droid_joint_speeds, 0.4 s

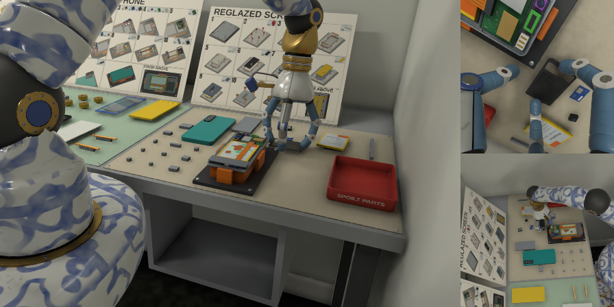R joints 1 41 -24 87 14 63 -39, 526 -155 23, -14 -1 -99, 97 20 -14, 63, tips 0 -35 146, 38 18 147, -37 18 146. Torso joints 434. Base. Camera -152 -419 324, 78 46 -42, 52 -85 3

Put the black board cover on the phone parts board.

[0.00, 0.00, 0.00, 0.00, 0.00, 0.00, 0.00, 0.45, 0.000, -0.031, 0.003, 0.028, 0.015, 0.003, -0.032, 0.018, 0.006, 0.000, 0.000, 0.000, 0.000]
